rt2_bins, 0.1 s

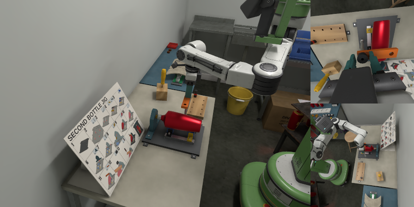R 686 175 218, 0 0 -100, -11 99 0, 42. Base. Camera 589 1135 797, 22 -79 -57, -95 -30 4

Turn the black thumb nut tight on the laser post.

0 128 128 128 128 128 128 134 128 128 128
